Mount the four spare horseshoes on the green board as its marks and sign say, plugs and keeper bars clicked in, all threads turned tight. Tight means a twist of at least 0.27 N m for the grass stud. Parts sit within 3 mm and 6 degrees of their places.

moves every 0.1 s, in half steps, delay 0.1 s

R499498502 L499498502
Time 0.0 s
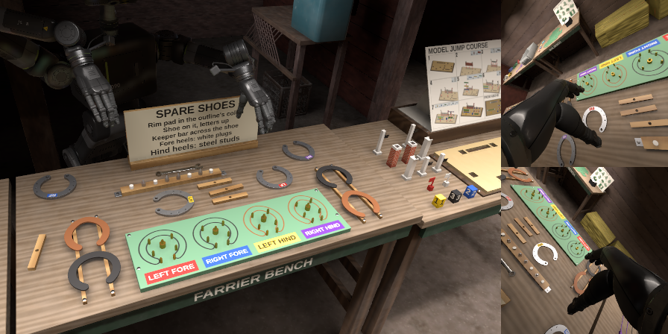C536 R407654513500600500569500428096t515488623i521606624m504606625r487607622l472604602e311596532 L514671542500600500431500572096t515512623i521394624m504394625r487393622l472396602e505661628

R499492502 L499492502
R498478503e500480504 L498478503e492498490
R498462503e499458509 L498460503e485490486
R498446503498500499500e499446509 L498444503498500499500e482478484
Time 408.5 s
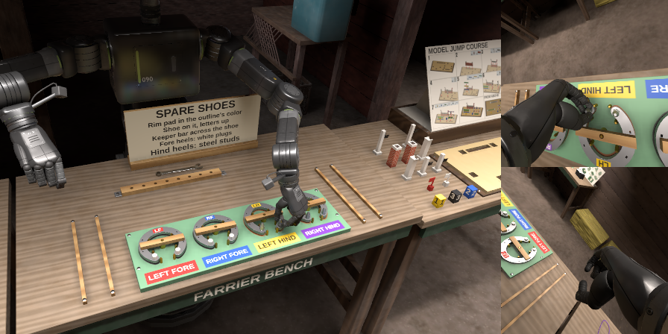C536 R401657433501600500570500429010t517529606i517565608m507543574r490540566l478539559e328631500 L540718479471593525429462559004t516464624i525444626m506444624r490459558l479459552e542659562

L494500499500622502500
L494500501500622502500
L493500503500624502500t499486495r500499499
L493500504498622500500
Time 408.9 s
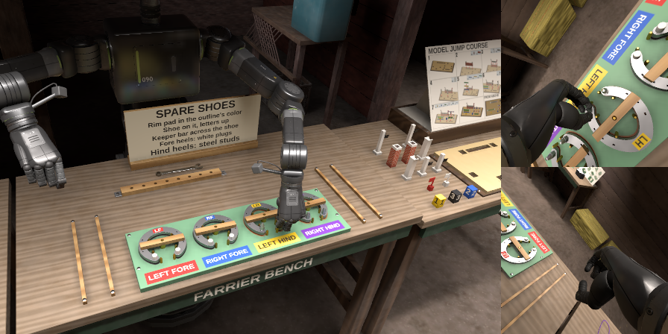C536 R401657433501600500570500429010t517529606i517565608m507543574r490540566l478539559e328631500 L540718479499593538497462592004t516464624i524444626m505445624r490458557l478458551e542658561

L494500507500624500500e478490472
L494500509500624500500e475486467
L496500509500624500500
L498500510500622500500
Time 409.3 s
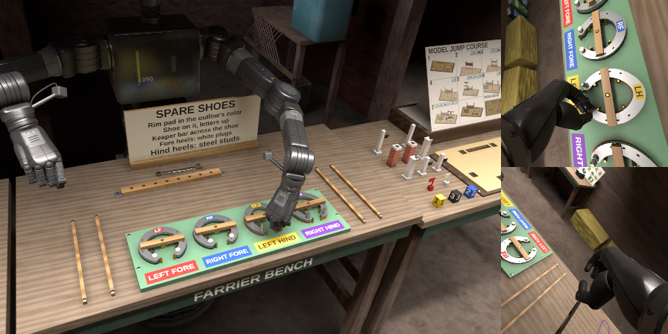C536 R401657433501600500570500429010t517529606i517565608m507543574r490540566l478539559e328631500 L539718479528593526568462563004t516464624i524444626m505445624r490457556l478458551e538656556

L500500510500624500500
L502500511500624500500t498486495
L504500511500624500500
L504500511500624500500
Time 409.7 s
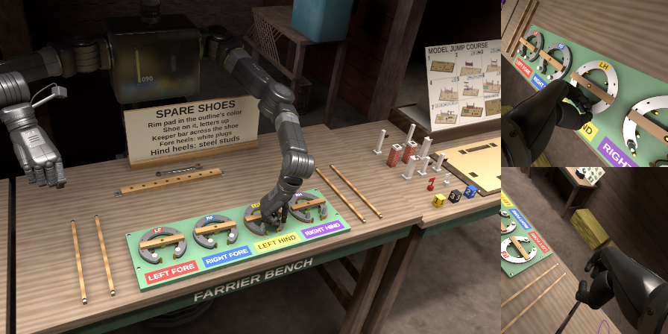C536 R401657433501600500570500428010t517529606i517565608m507543574r490540566l478539559e328630500 L539719479537593496592462492004t516464624i524444626m505445624r490457556l478458551e532655550

L506500510500622500500e491488488
L508500510500622498500e500486492
L508500508500616498500
L507500506500576498500t497486495
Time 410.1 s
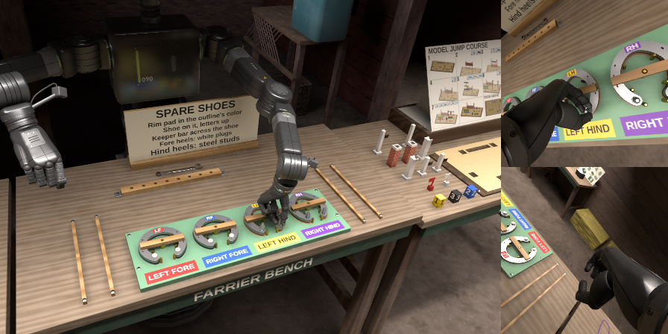C536 R401657433501600500570500429010t517529606i517565608m507543574r490540566l478539559e328631500 L539719480522593469555462425004t516464624i524444626m505445624r490457556l478458551e531653548

Lt496490496i498508497m501502499
L501500502500506500500t497488496
Lt501486495i498509497m500504498
Lt501485495i498510497
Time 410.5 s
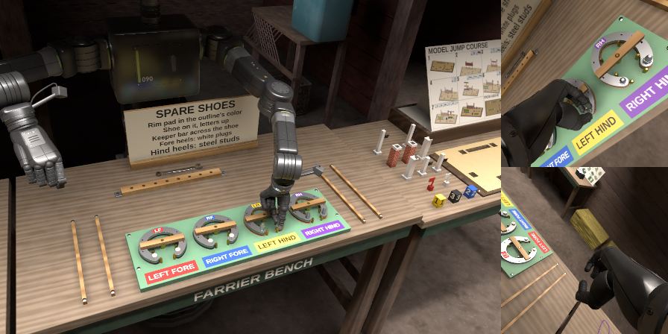C536 R401657433501600500570500429010t517529606i517565608m507543574r490540566l478539559e328630500 L539719480510593464526462411005t515464624i524444626m506444624r490457556l478458551e532652549

Lt501487495i498508497m500504498
L500498502500496500500t500494498i499501499m501499500r500501502l500500503
L500496502500490500500t499502500i500494500m501494501r500502507l501502507
L500490502500482500500t499505500i500492499m501493501r500502509l500501505
L498488501498458500500t499506500i500493499m500493501r500501506l500501502
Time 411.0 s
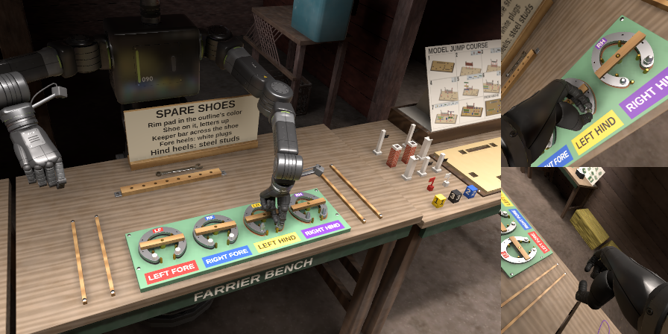C536 R401657433501600500570500428010t517529606i517565608m507543574r490540566l478539559e328631500 L540719480511593465529463412007t516465624i524443626m506442624r490459559l478459554e531652548

L496490499498420500500i499496499m500497500r500501503l500500502
L495496497500392500500t500501500i499499500r500500502
L495498497500382500500r500500501
L497498495500378500500e508504508
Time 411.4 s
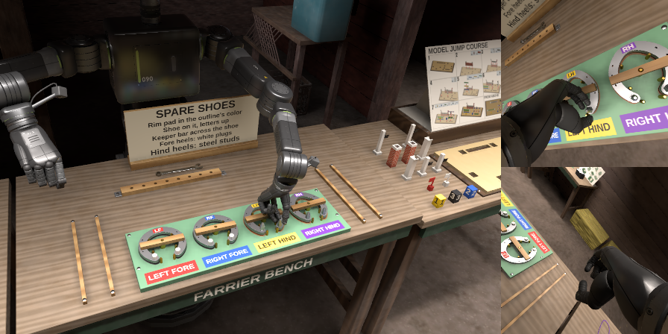C536 R401657433501600500570500428010t517529606i517565608m507543574r490540566l478539559e328630500 L539717480526593474566463435019t515470624i524436625m506436625r490460566l478460558e531653548

L501498496500378500500l500501501
L501496494500380500500
L503498495500380500500l501501501
L503498495498380500500
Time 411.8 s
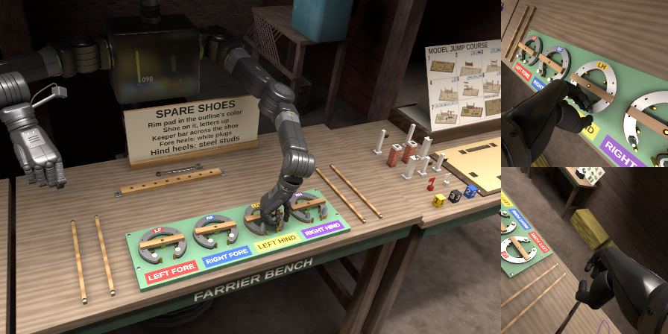C536 R401657433501600500570500429010t517529606i517565608m507543574r490540566l478539559e328630500 L539717479538593503592462506018t515470624i523437625m506436625r490460566l478461559e533654551

L507498497498378500500e531508534
L506498499500380500500
L508498500500378500500
L506498499500378502500
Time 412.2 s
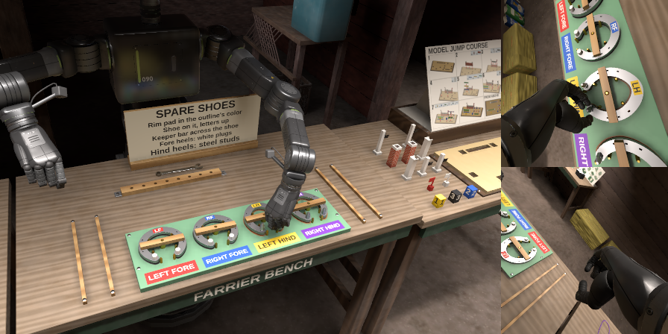C536 R401657433501600500570500429010t517529606i517565608m507543574r490540566l478539559e328630500 L540717479524592530558462572018t515470624i523437625m506436625r490460566l479461560e539656557

L508498502498380500500
L507498504500380500500e513500515
L509498506500378500500e510498511
L509496506500378500500e503500505
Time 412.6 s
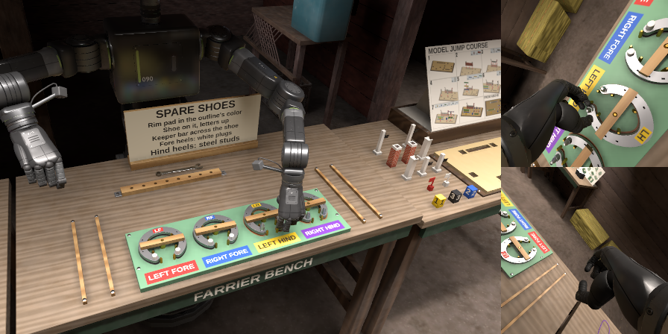C536 R401657433501600500570500428010t517529606i517565608m507543574r490540566l478539559e328630500 L540717479494593537486462591018t515470624i523437625m506436625r490460566l479461560e542657562

L506498508500378500500e497504497
L504498507500378500500e490506491
L502498509500378500500
L502498509500378500500
